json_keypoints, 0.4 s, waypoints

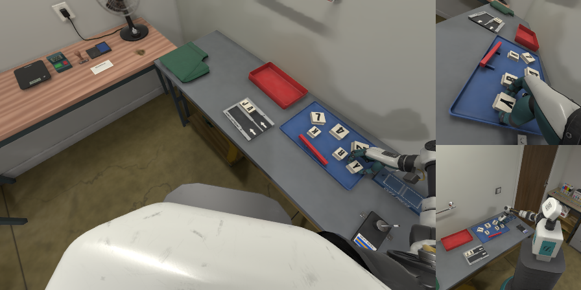R 393 -525 21, -10 14 -98, 80 60 0, 38, tips 15 20 125, 24 73 125, 6 73 125, -10 40 66, -21 39 60. Base. Head 10 62. Camera 67 5 683, 44 9 -89, 17 -98 -1
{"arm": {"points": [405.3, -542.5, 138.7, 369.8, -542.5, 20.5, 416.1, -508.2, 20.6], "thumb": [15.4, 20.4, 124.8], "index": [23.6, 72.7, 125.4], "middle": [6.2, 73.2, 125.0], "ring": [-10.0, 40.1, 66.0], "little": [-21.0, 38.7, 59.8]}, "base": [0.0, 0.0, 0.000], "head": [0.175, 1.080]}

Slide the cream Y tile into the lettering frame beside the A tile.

{"arm": {"points": [405.6, -542.8, 141.9, 377.5, -537.3, 23.7, 408.8, -514.1, 23.8], "thumb": [18.1, 52.8, 114.5], "index": [21.6, 55.9, 120.8], "middle": [5.3, 57.6, 119.5], "ring": [-9.9, 40.0, 61.5], "little": [-20.1, 39.3, 55.7]}}
